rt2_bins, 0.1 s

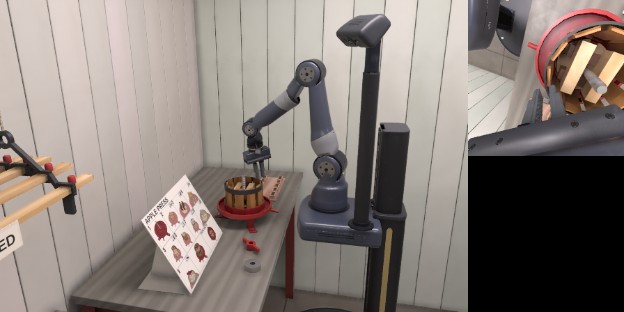R 361 -94 197, -12 -8 -99, 80 58 -14, 15. Base. Camera 20 1513 817, 26 -92 -31, -96 -26 -3

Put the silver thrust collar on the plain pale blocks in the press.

0 126 136 134 130 129 133 129 128 128 128
